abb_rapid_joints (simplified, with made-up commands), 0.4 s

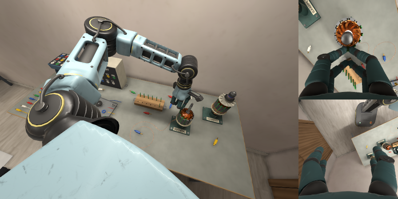R joints 24 143 5 92 -34 115 95, 273 -388 589, 0 0 -100, 0 100 0, 112, tips 19 -66 131, 19 66 131, -19 66 131, -19 -66 131. L joints 101 45 -112 110 -85 69 -123, 440 141 176, 0 -10 -99, -100 9 -1, 2, tips 19 8 131, 19 -10 132, -19 -6 130, -19 6 130. Torso joints 778. Base. Head 42 54. Camera 107 48 648, 43 39 -81, 67 -74 0
T_ROB_R: MoveAbsJ [24.2,143.4,4.6,92.1,-34.1,115.2,95.4], v10, fine, tool0;
T_ROB_R: g_MoveTo 111.7;
T_ROB_R: Set_thumb [18.6,-65.8,131.2];
T_ROB_R: Set_index [18.6,65.7,131.2];
T_ROB_R: Set_middle [-18.6,65.7,131.2];
T_ROB_R: Set_ring [-18.6,-65.7,131.2];
T_ROB_L: MoveAbsJ [101.1,45.4,-111.7,110.4,-84.9,69.2,-123.1], v10, fine, tool0;
T_ROB_L: g_MoveTo 1.9;
T_ROB_L: Set_thumb [18.6,8.4,131.3];
T_ROB_L: Set_index [18.6,-9.8,131.6];
T_ROB_L: Set_middle [-18.6,-5.9,130.0];
T_ROB_L: Set_ring [-18.6,5.7,130.0];
Set_torso [777.9];
Set_base [0.0,0.0,0.0];
Set_head [42.1,54.0];

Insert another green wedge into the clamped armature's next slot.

T_ROB_L: MoveAbsJ [100.1,45.1,-112.2,110.0,-85.8,68.2,-123.0], v30, fine, tool0;
T_ROB_L: g_MoveTo 0.0;
T_ROB_L: Set_thumb [18.6,0.2,127.9];
T_ROB_L: Set_index [18.6,4.0,125.3];
T_ROB_L: Set_middle [-18.6,2.9,125.7];
T_ROB_L: Set_ring [-18.6,-3.1,125.7];
Set_base [0.0,-0.1,0.0];
Set_head [42.0,54.0];
